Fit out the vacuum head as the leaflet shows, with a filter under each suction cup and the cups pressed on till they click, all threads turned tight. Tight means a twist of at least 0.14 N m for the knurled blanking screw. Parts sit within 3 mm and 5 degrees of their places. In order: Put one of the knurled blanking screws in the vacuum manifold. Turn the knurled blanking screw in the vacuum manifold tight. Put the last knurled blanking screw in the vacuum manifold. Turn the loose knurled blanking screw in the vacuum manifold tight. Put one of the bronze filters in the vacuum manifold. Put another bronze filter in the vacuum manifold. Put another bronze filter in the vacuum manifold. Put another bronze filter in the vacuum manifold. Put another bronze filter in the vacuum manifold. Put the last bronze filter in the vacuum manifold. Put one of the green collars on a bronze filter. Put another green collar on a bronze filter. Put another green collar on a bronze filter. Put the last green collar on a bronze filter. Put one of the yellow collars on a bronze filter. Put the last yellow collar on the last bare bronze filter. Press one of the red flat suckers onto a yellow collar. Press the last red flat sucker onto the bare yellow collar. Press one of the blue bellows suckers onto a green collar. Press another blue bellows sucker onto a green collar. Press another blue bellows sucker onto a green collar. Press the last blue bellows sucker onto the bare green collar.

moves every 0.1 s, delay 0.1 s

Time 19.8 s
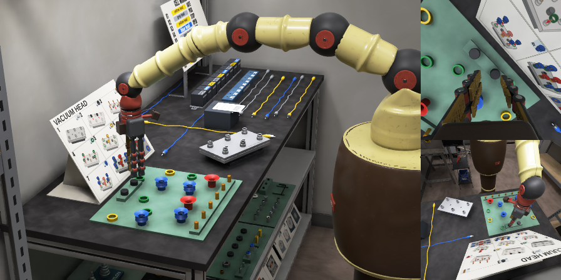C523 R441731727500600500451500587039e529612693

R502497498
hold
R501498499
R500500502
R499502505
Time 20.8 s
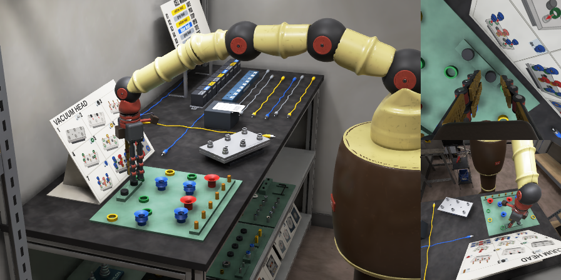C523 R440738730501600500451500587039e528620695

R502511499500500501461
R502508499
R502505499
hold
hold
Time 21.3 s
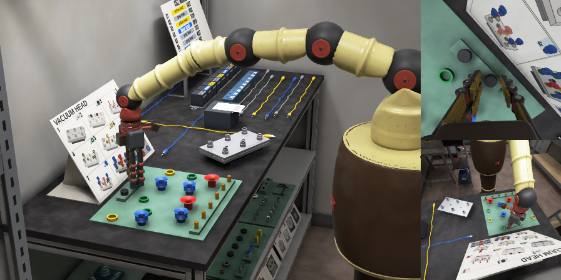C523 R440742730500600500452500587031e527623695

hold
hold
hold
hold
hold
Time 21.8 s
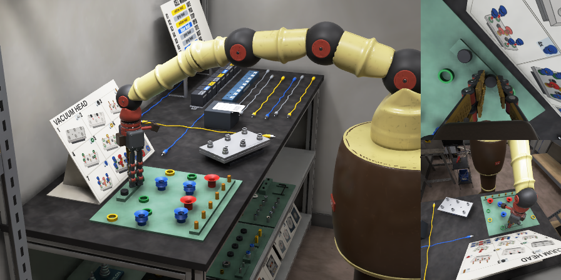C523 R440742730500600500451500587023e527623695

hold
R502497498
hold
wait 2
R502489499
R503479500
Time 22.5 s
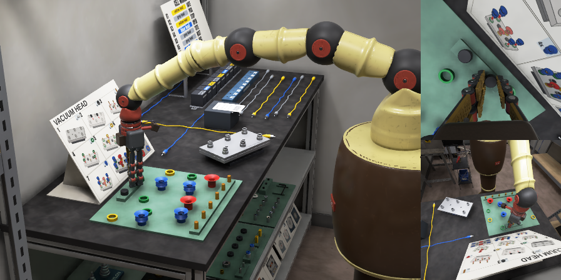C523 R440742730500600500451500587023e527622695

R508466504500497500500
R516463509500493499500
R527466520500488500500
R538475529500485499500
R544483534500483499500
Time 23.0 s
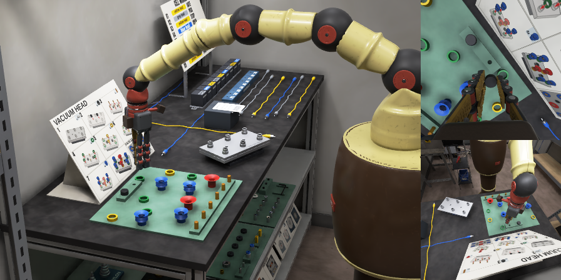C523 R447728736499600500441499581023e531608697

R545489535500483499500
R546493535500483500500
R546494535500483500500
R546494535501482499500
R545494535501482499500
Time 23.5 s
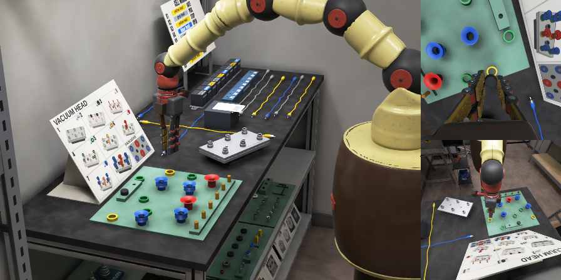C523 R472723756499600499418500557023e545592709

R545494536501483499500
R546494536500483500500
R546495535500483500500
R545494535501483500500
R545494535501483499500
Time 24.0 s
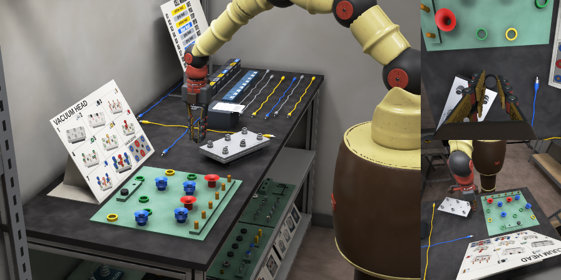C523 R495722775499600499404499529023e557586719

R545494535501483499500
R546494535500483499500
R546495535500483500500
R545495536501483500500
R545496535501483500500
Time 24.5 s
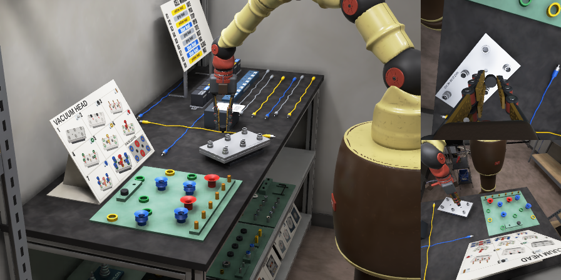C523 R518720793499600499400499499023e570584729

R541499531501484499500
R534503526501487499500
R522508516501492499500
R511510508
R504508501
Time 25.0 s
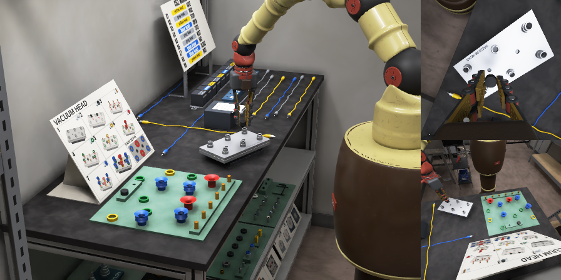C523 R532723805500600500402500481023e576587736

R501504499
R501501498
R502500499
hold
hold
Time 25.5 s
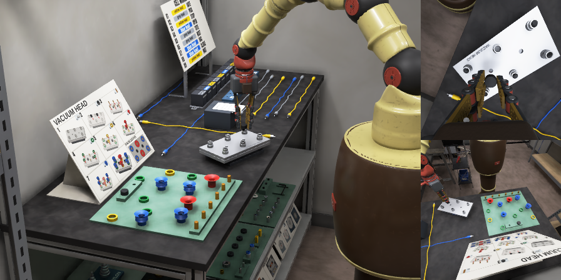C523 R532725805500600500402500481023e576588737

hold
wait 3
R500498498
hold
hold
hold
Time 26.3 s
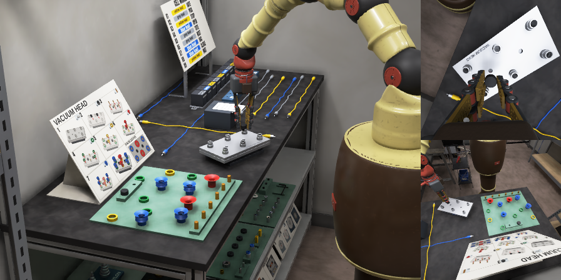C523 R532725805500600500402500481023e576588736

R502510497
R503520495
R503519495
R500506499
R501500499
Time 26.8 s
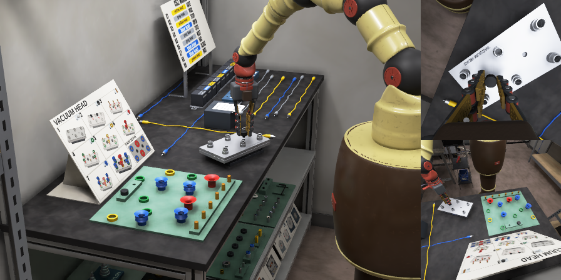C523 R532732804500600500402500481023e575592737

R502502498
R501503498
R501503499
R501503499
R501502499
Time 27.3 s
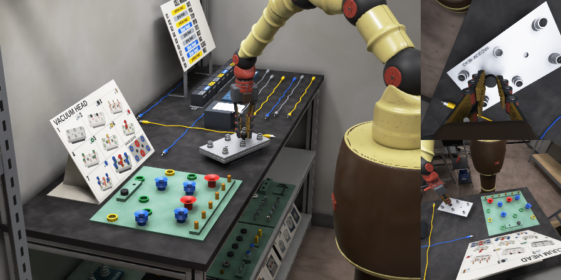C523 R532734804500600500402500481023e575593738

R501501499
hold
hold
R501501499500522501500
R501501499500543501500
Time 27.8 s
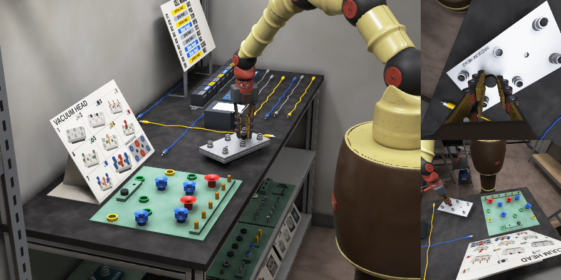C523 R532734804500600500402500483023e575594738

R501501499500555500500
R501500500500556500500
R501497500500556500500
R501497500500556500500
R501497500500556500500
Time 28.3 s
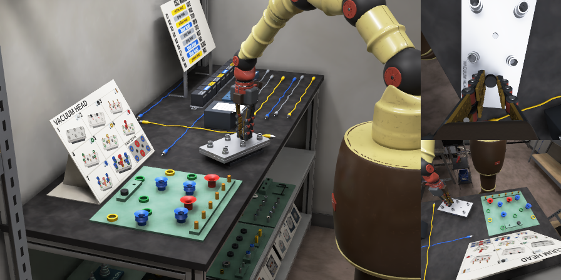C523 R532735804500600500436500577023e575594738

R501497500500557500500
R501497500500557500500
R501497500500556500500
R501497500500556500500
R501497500500556500500
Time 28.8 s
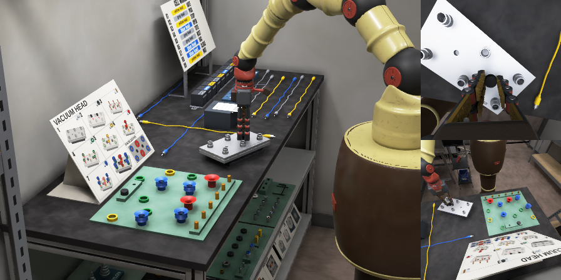C523 R532735804500600500529500596023e575594738

R501497500500556500500
R501496499500556501500
R501496499500556501500
R501496499500556500500
R501496499500556500500
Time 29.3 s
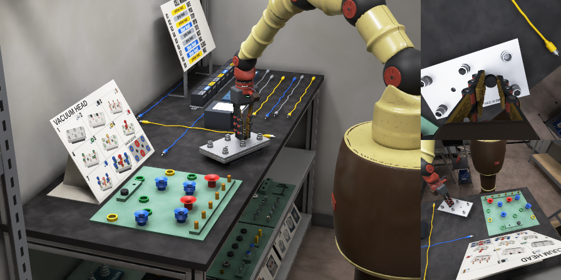C523 R533735804500600500592500538023e575594738

R501496499500556501500
R501496500500556501500
R500496500500556501500
R500496500500556501500
R500496500500556500500
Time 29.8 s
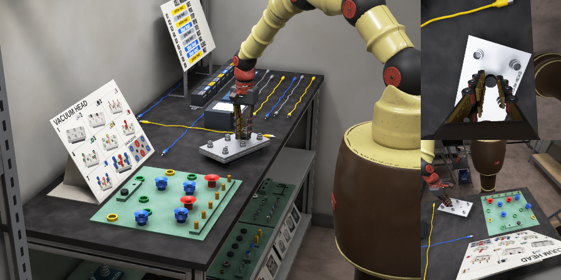C523 R533735804500600500577499436023e575594738

R500496500500556500500
R500495500501556500500
R500495500501556500500
R500495500500555501500
R500495500500555501500
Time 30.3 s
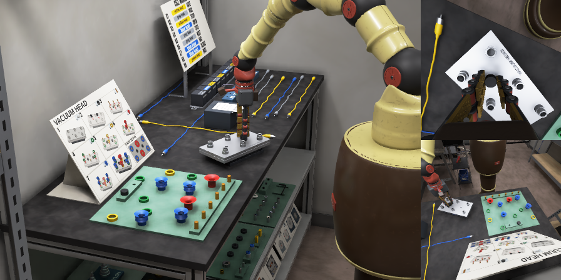C523 R533735804500600499489499401023e575594738

R500495500500554500510
R500495500500543500509
R500495500501530500500
R500495500501516501500
hold
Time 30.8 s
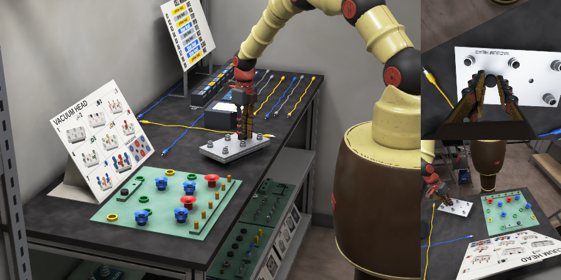C523 R532734804500600500430500428026e575593738

hold
hold
hold
hold
hold
hold
